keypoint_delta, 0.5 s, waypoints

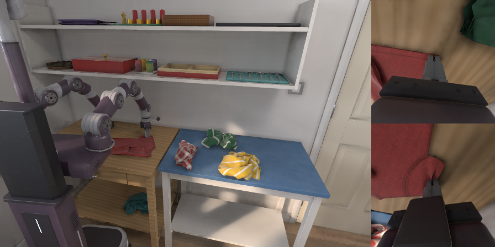R -275 722 1334, 0 100 1, -35 -1 94, 4. L -556 722 1304, 0 100 0, 14 0 99, 3. Base. Camera 1537, 0 42 91, 100 -1 0

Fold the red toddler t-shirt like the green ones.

R495467475502501525510498518 L497488483504497518506500527
